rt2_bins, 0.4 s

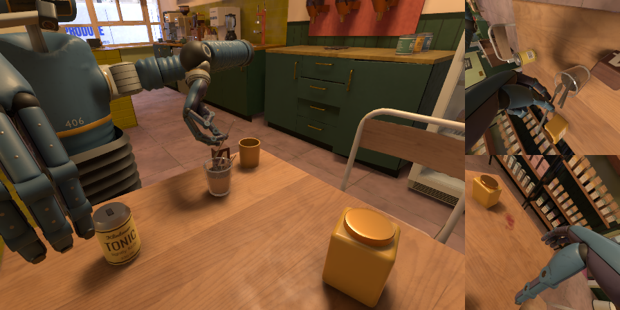R 810 -206 1088, 0 0 -100, 100 0 0, 116, tips 15 -27 139, 23 111 142, 6 111 142, -11 112 137. L 677 177 979, 76 12 -63, 12 94 32, 4, tips 17 -36 144, 23 -60 143, 5 -49 141, -9 -35 60. Camera 1069 -224 1225, -58 66 -48, 76 65 -4

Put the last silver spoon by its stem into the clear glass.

0 128 128 128 128 128 128 0 128 128 128 128 128 128 128 128 128 128 128 128 127 128 122 128 128 128 255 128 128 128 128 128 128 128 128 128 128 128 128
